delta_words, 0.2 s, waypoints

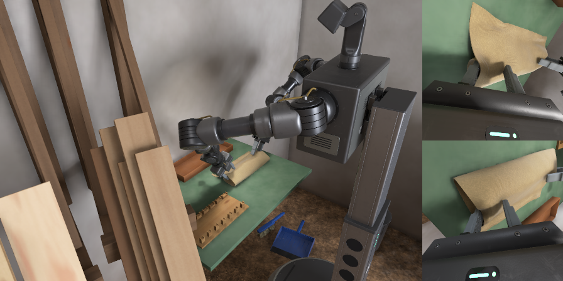R 190 926 1430, -39 82 -42, -56 -57 -60, 41. L 47 927 1269, 39 82 42, 56 -57 60, 49. Base. Camera 963, -2 51 86, 100 5 0

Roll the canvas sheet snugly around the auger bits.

R right 4 up 3 away 4 tipaway 0 close 12 L left 4 up 3 near 4 close 19 B500500500
